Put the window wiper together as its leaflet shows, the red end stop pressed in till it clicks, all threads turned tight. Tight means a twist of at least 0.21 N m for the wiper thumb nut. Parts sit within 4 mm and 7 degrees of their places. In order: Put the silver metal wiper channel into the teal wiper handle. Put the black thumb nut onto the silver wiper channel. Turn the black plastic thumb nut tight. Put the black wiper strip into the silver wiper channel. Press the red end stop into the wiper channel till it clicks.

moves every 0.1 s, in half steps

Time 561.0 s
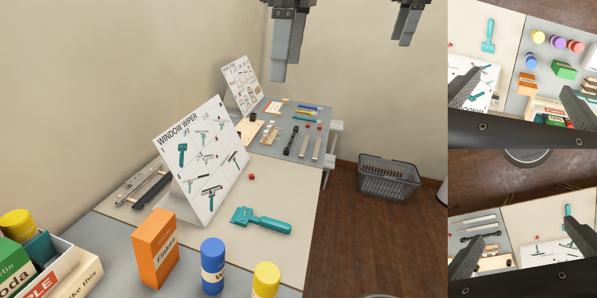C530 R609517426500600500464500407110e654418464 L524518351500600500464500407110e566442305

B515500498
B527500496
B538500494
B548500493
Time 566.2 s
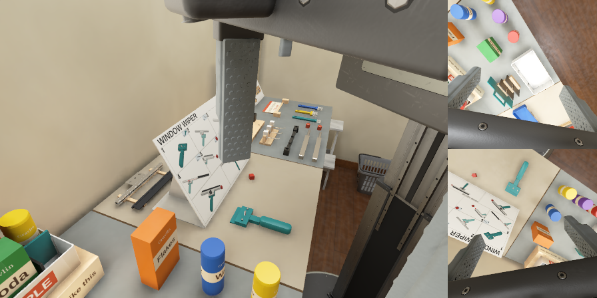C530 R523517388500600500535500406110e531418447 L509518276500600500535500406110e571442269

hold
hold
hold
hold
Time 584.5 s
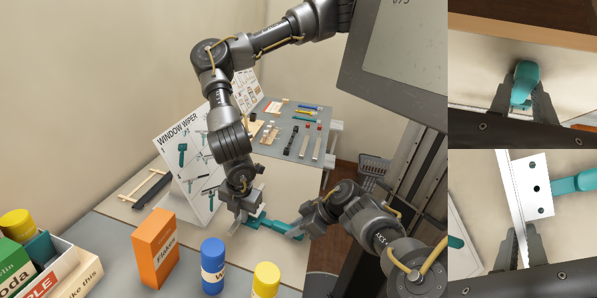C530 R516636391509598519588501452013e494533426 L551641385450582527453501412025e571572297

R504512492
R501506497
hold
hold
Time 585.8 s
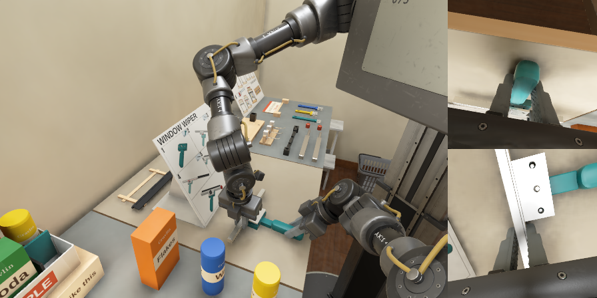C530 R516641390510598518588500452013e496537424 L551641385450583527453500412025e571572297

R500508500
R500506500
R500506500
R500506500
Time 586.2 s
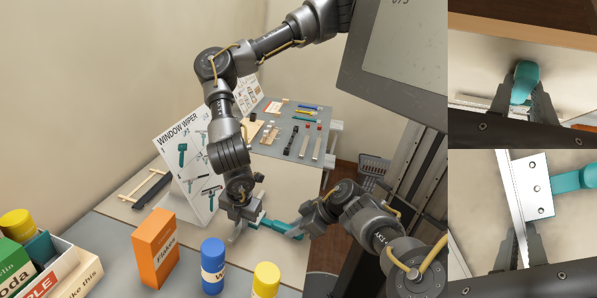C530 R516642390510598518588500452013e496538424 L551641385450583527453500412025e571572297

hold
R500500500
hold
hold
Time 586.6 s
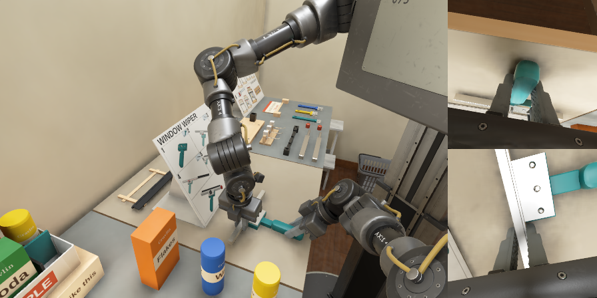C530 R516642390510598518588500452013e496538424 L551641385450582527453500412025e570572297

hold
hold
hold
R500500500500500500533
hold
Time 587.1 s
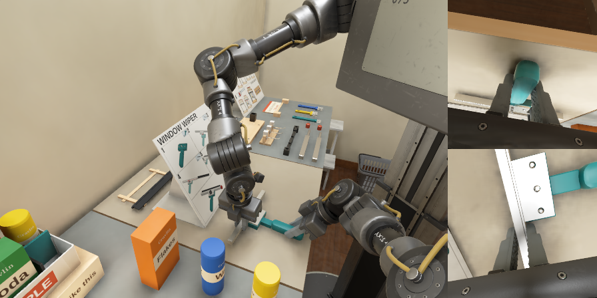C530 R516642390510598518588500452015e496538424 L551641385450582527452500412025e570572297

hold
hold
hold
hold
R500496500
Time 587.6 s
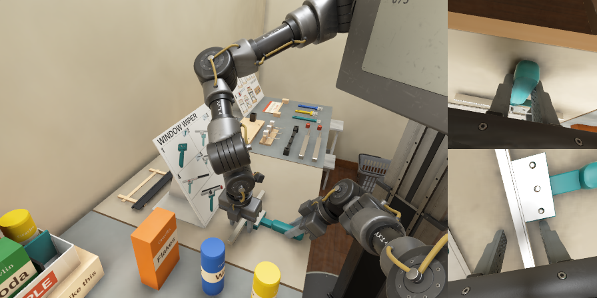C530 R516642390510598518588500452046e496538424 L551641385450582527453500412025e570572297

R500488500
R500480500
R500474500
R496460501500498500500
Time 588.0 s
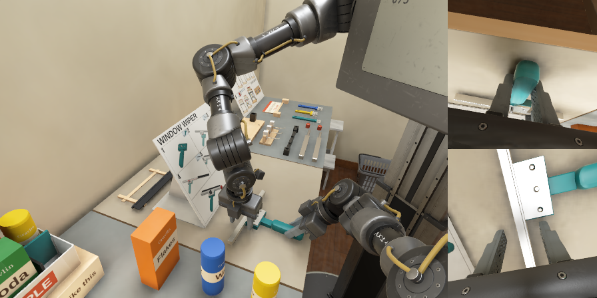C530 R516639390510598518588500452046e495536425 L551641385450582527453501412025e570572297

R487436505494496500500
R476416510487490500500
R462404519484486501500
R455404524479482501500e468418585
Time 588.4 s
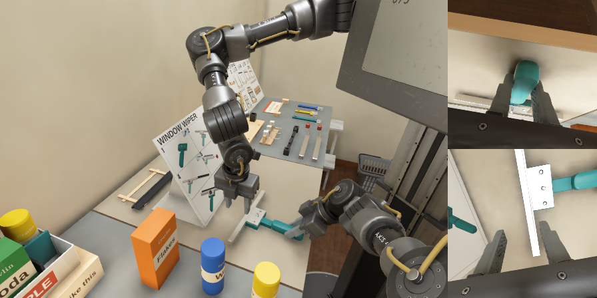C530 R512623392508599511591497458046e489525434 L551641385450582527453500412025e570572297

R450406528477482501500
R447408531476480504500
R444408534477480506500
R443412537477480506500
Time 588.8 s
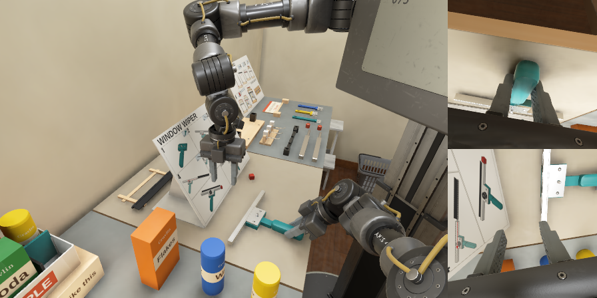C530 R501604399505600496596494471046e487510455 L551641385450583527453500412025e570572297

R442414539477482506500
R441418544477482508500
R440420548480484509500e531448610
R440424552480486509500
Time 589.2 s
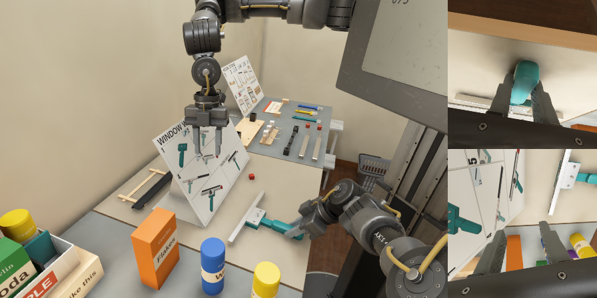C530 R489587407501598480599496485046e492499478 L551641385450583527453500412025e571572297

R440428559482488510500
R441434567484490510500
R441442575487492511500
R441452582491494510500
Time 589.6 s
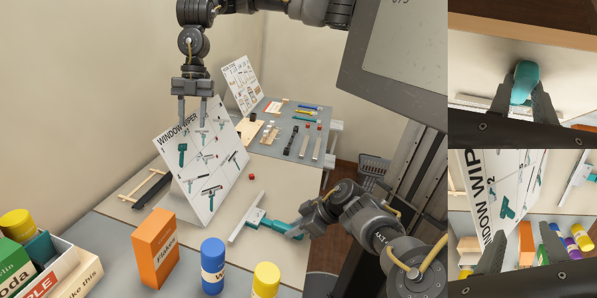C530 R478573421496595469600502492046e502494498 L551641385451583527453501412025e571572297

R444466589493496509500
R446478595496498508500
R452498599501498508500
R456516600506496506500e530502532
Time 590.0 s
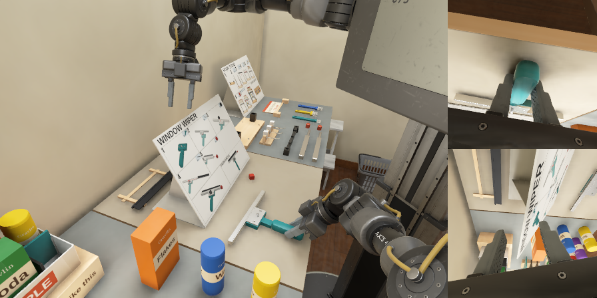C530 R467569440491593465600507495046e512494510 L551641385450583527453500412025e571572297

R462534600510494505500e523502524
R467548594512492504500
R474566589516490503500
R479578581518486502500
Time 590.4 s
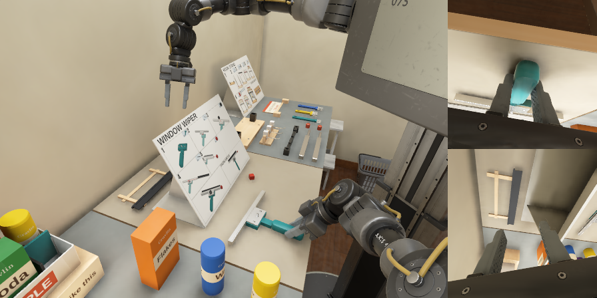C530 R460578460491596472599510501046e515496513 L551641385450583527453500412025e571573297

R483588574520484502500
R487594566520482502500
R490598558519480500500
R494600555518478498500
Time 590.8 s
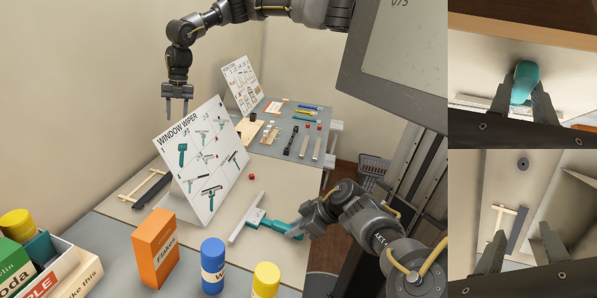C530 R458594473493598482599510513046e512501510 L551641385451583527453500412025e571573297

R495602548518478498500e470534462
R498602543518478498500e468538456
R500594536516480497500
R500586530514484497500
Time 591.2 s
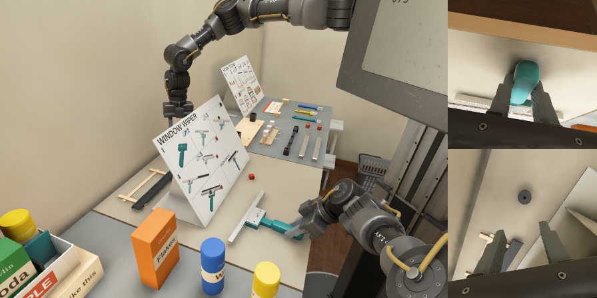C530 R457617483498600495595503531046e505510501 L551641386451583527453500412025e571572297

R499572522509488497500
R501558515506492498500
R501544508504494499500
R501530502
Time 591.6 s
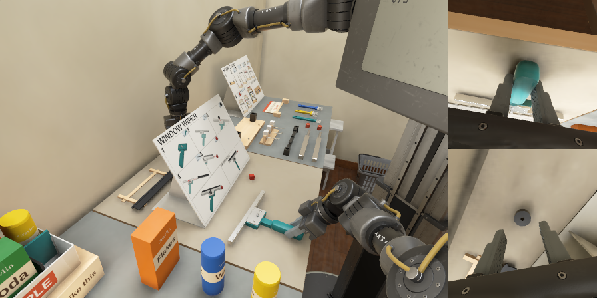C530 R457629487500600499593500537046e502518495 L551641385451583527453500412025e571572297

R500514500
hold
hold
hold
hold
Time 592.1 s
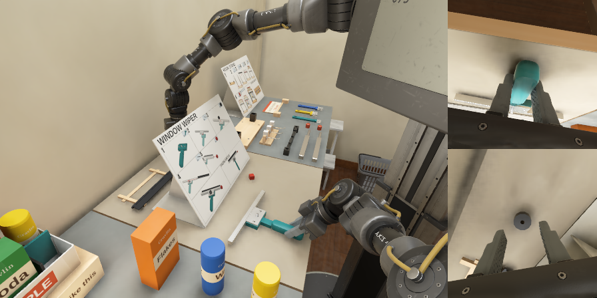C530 R457632487500600500592500538046e502519494 L551641385451583527453500412025e571572297

R500520500
R500540500503500501500
R503546501
R500538500
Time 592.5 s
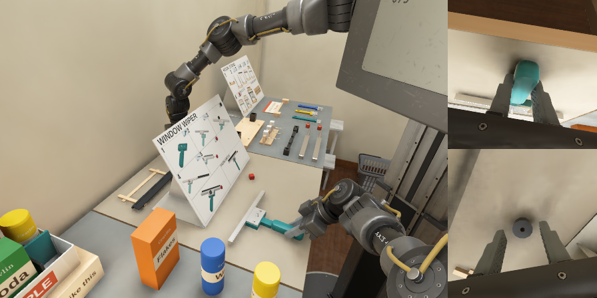C530 R457639487500600501592500538046e501524491 L551641385451583527453500412025e571572297

R500528500
R501518497
hold
hold
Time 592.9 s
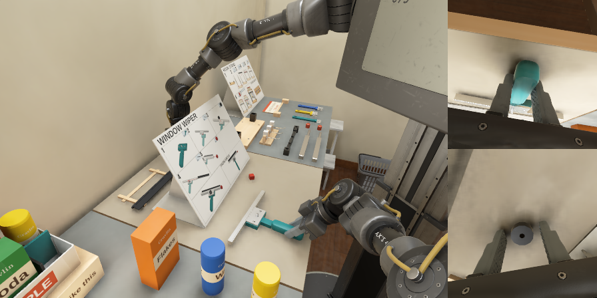C530 R457643487500600501592500538046e501528488 L551641385451583527453500412025e571572297

hold
R501500502500500500460
R500500500500500500460
R500500500500500500460
R500498500500500500471
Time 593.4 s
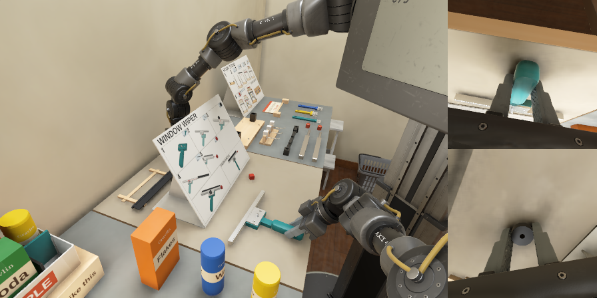C530 R457643487500600501592500538028e501528488 L551641385451583527453500412025e571572297

hold
hold
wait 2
R500482500
R501462497
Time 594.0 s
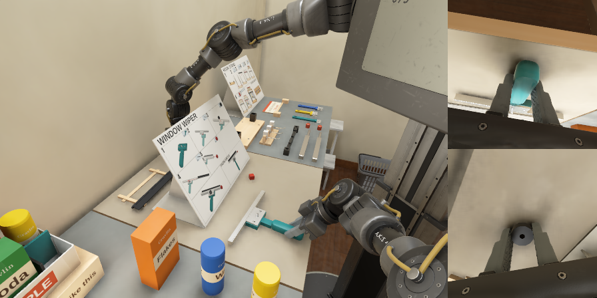C530 R457642487500600501592500538028e501527489 L551641385451583527453501412025e571572297

R500434494498498501500
R502414489496494501500e506428542
R504398480496490501500
R507392472496488501500
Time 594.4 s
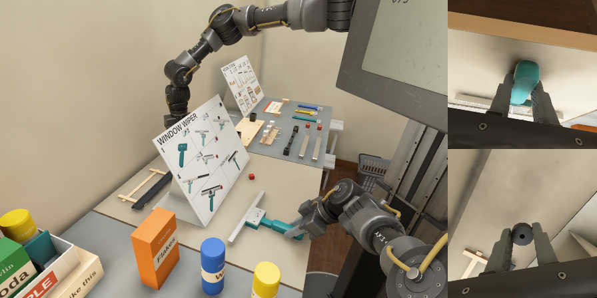C530 R457626485498600499591502541028e503514497 L551641386451583527453500412025e571572297

R508390468497486503500
R509392465495484504500
R510394463494482502500
R511394458496480501500
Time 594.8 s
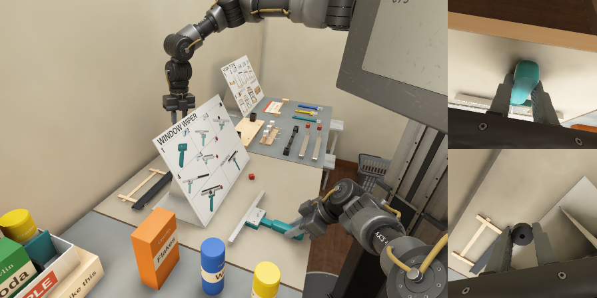C530 R459603478496600496586506551028e508501506 L551641385451583527453500412025e571572297

R516398454497478503500e516452516
R518400449497476503500e513452513
R523404443497472503500
R527410438497468503500
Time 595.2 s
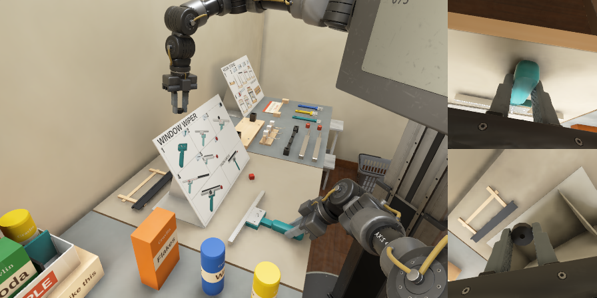C530 R463583468494600493576509565028e511492509 L551641385451583527453501412025e571572297

R533422431499464503500
R538438428501464502500
R540458425501462502500
R542476426501460502500
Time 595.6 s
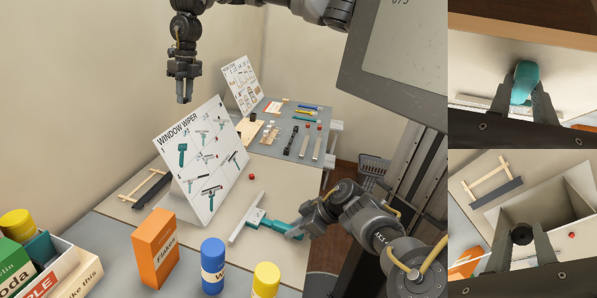C530 R469570456493599491559511580028e510487506 L551641385451583527453500412025e571572297

R545496429502460499500e476482468
R549508432502460499500
R549520434502462499500
R551528434504462499500
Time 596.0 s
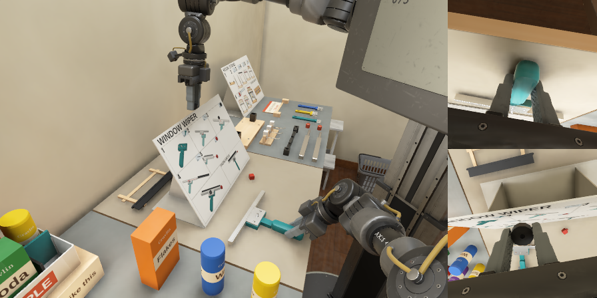C530 R478570441495600491535510593028e504484499 L551641385450583527453500412025e571572297

R551536434504462499500
R552542436504462499500
R551548440502462499500e465516434
R554554441502462499500
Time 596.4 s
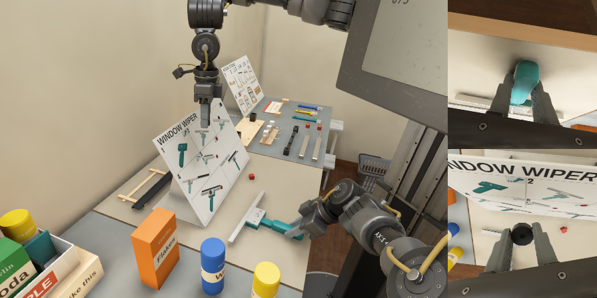C530 R489579426498600494505506600028e496487487 L551641385451583527453500412025e571572297

R554558443504460499500
R555560445503460497500
R553560446503462497500
R556564449501462497500
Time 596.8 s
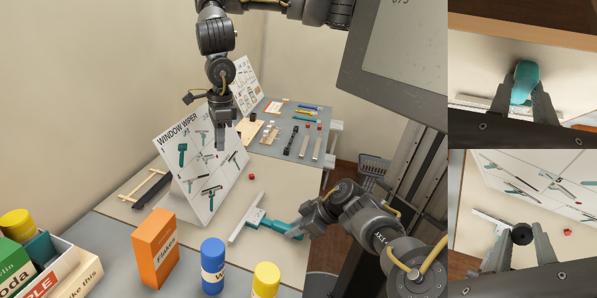C530 R500591415501600496477504597028e489495471 L551641385451583527453500412025e571572297

R558564453502462499500
R557562457502462499500
R558562459502460499500e492550420
R557560463500460500500
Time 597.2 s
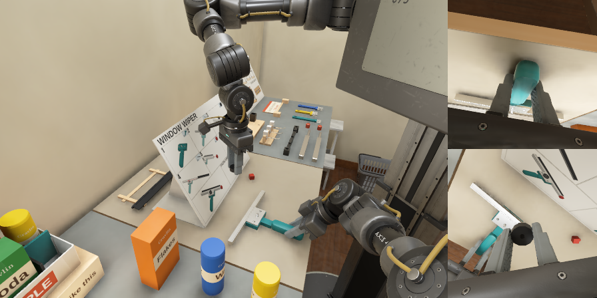C530 R512605405503600498451503587028e486506454 L551641385451583527453500412025e571572297

R558558472501462502500
R559558475501462502500
R555554483499466503500
R549554489499468504500
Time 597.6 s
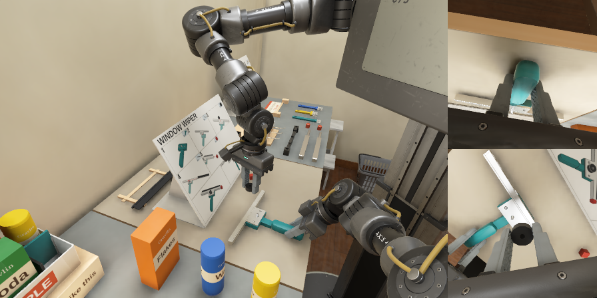C530 R523616400502600499430502571028e487517441 L551641385451583527453501412025e571572297

R540552495499474504500
R532550500499480503500
R520544502499488503500
R509534501501494502500
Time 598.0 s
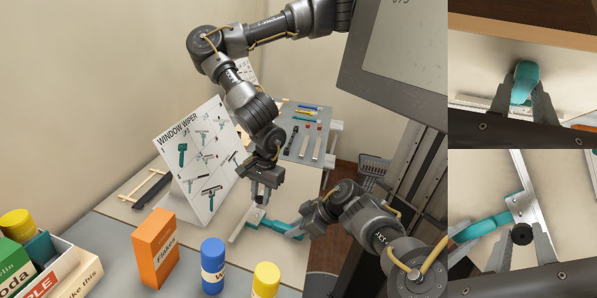C530 R529626399500600499420501561028e490528437 L551641385451583527453501412025e571572297

R504520499
hold
R500500500
hold
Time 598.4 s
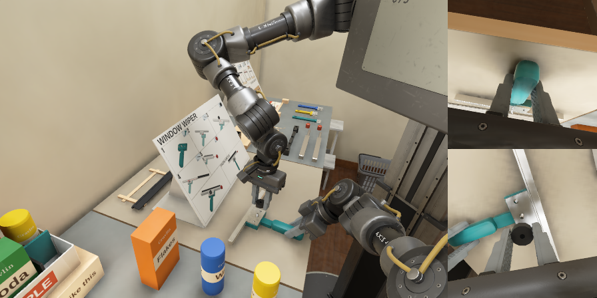C530 R530629399499600500420500559028e491530436 L551641385451583527453500412025e571572297

hold
hold
R497502497
R494506494
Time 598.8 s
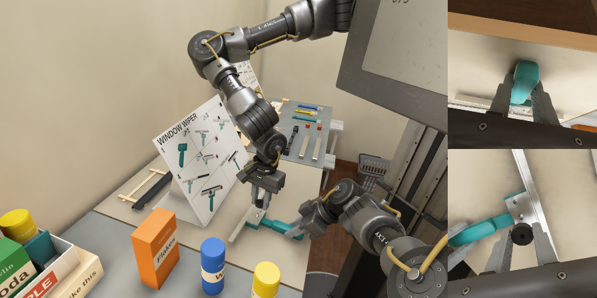C530 R530629399499600500420500559028e491530436 L551641385451583527453500412025e571572297

R493508492
R494508494
R496508495
R497510497e499502498
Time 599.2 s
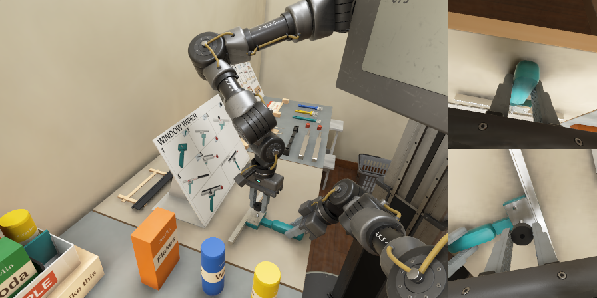C530 R529631398499600500420500559028e491531436 L551641385451583527453501412025e571572297

R499512496e499502498
R499512498
R500512500
R500510500
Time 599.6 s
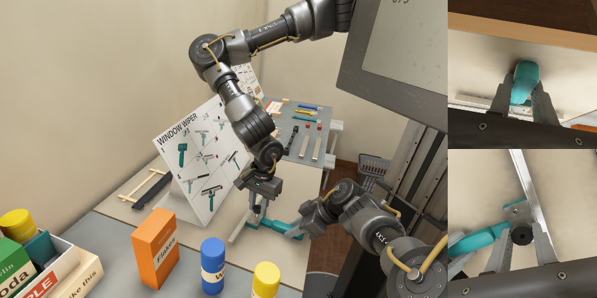C530 R528634398499600500420500559028e492532436 L551641385451583527453501412025e571572297

R500510500
R500510500
R500510500
R500508500
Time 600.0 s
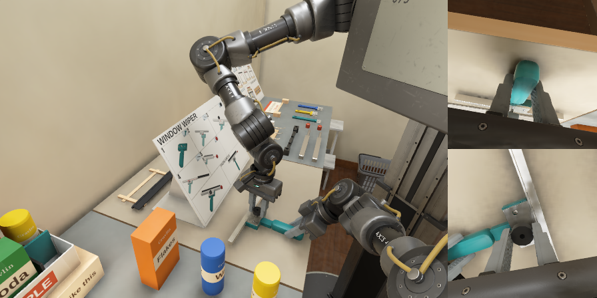C530 R528636398500600500420500559028e492533436 L551641385451583527453500412025e571572297

R500498500
hold
hold
hold
hold
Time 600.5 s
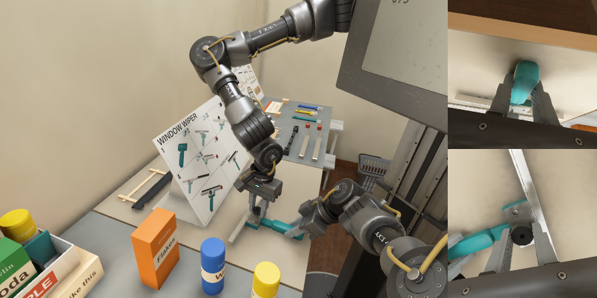C530 R528635398499600500420500559028e492533436 L551641385451583527453500412025e571572297

hold
L500500500
R500502500
R500504500
hold
R500504500
hold
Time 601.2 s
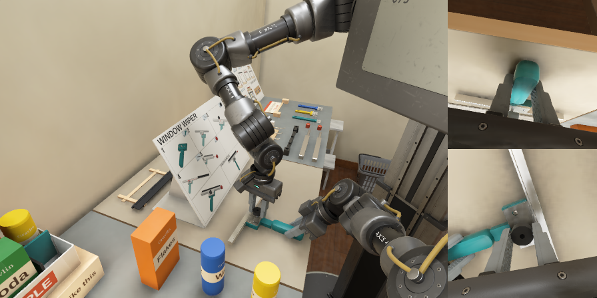C530 R528636398500600500420500559028e492534436 L551641385450583527453500412025e571572297

R500502500
R500502500
R500504500
R500504500
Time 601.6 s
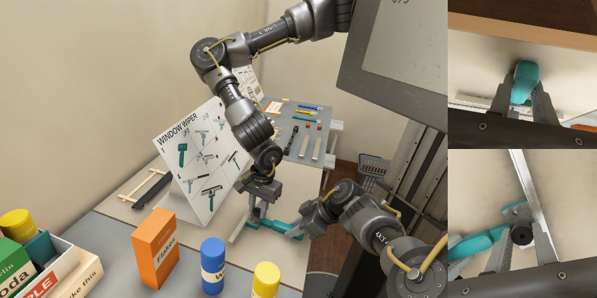C530 R528637398500600500420500559028e492534436 L551641385450583527453500412025e571572297

R500504500
R498504501
R500504500
R500504500
hold
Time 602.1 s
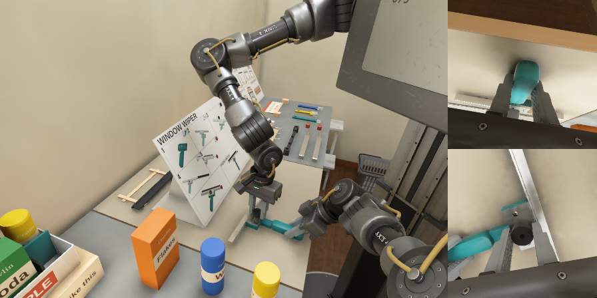C530 R528637398500600499420500559028e493535436 L551641385450583527453500412025e571572297

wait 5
R500502500
R499504498
R497504499
hold
R496502501
hold
R497504503
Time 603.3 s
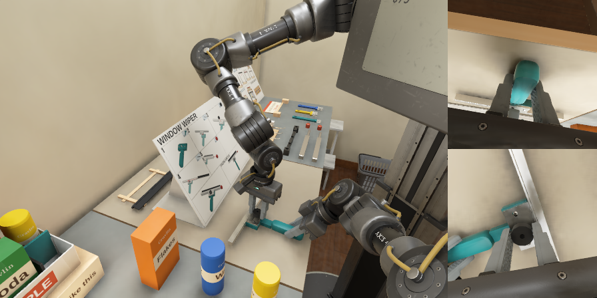C530 R528637397500600499420500559028e493535436 L551641385450582527453500412025e570572297

R498504505
hold
R501504504
hold
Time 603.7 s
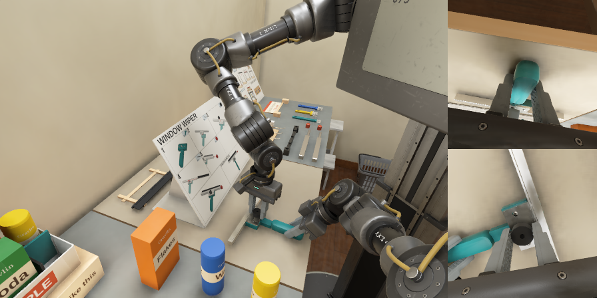C530 R528637398500600499420500559028e493535437 L551641386450582527453500412025e570572297

R503504503
hold
R504504499
hold
hold
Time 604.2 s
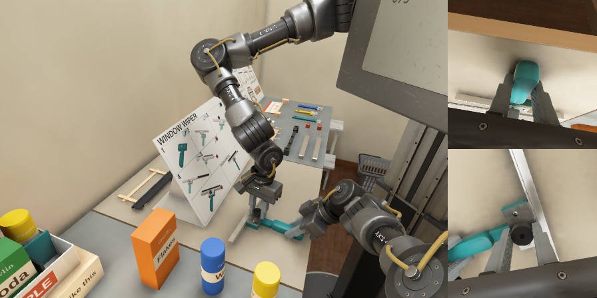C530 R529637398499600500420500559028e493535436 L551641385450582527452500412025e570571297

R501502496
R500504494
hold
R497504497
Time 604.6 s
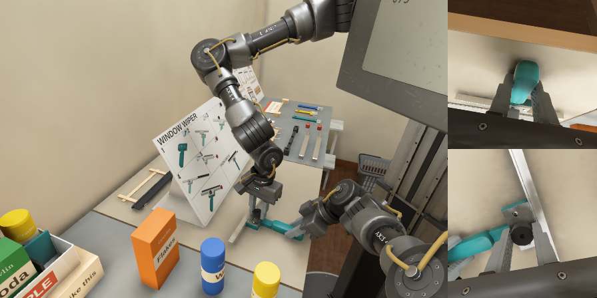C530 R529637397500600500420500559028e493535436 L551641385450582527453500412025e570571297

R497502497
R494502496
R495504498
R494504502
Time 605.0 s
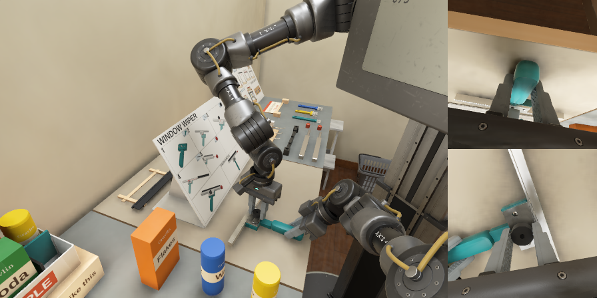C530 R528637397500600500420500559028e493534436 L551641385450582527454500411025e570572297

hold
R495502504
R496504508
R496504508
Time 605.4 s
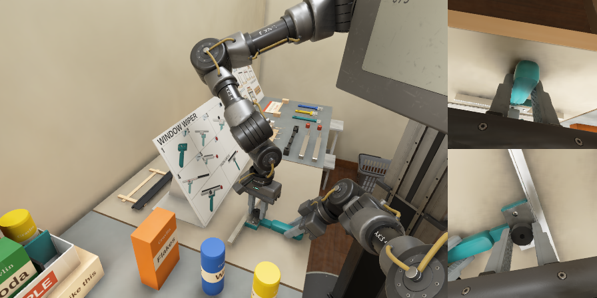C530 R528637398500600499420500559028e493534437 L550641385450582527453500412025e570572297

R496504508
R499504509
R501504508
R501504508
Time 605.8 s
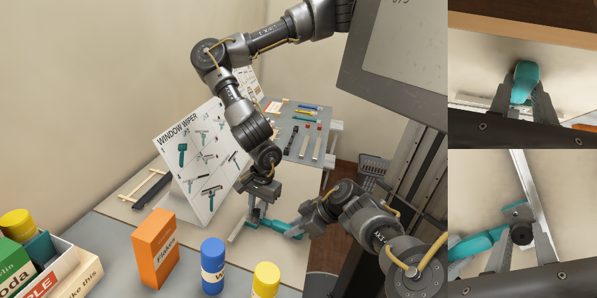C530 R528637398500600499420500560028e493535437 L550641386450582527452500412025e570572298

hold
R502504506
R504504505
R506504504
R505504502
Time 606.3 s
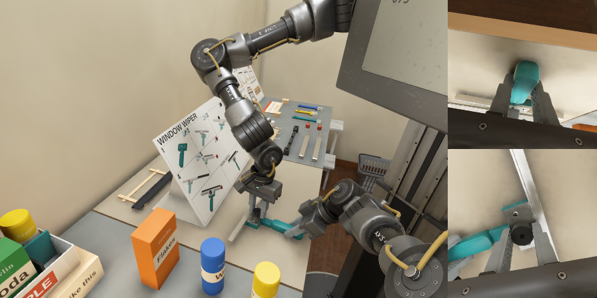C530 R529637398499600499420500560028e493535437 L551641386450582528452500412025e570572298

R504504501
R506504498
R505504496
R506504494
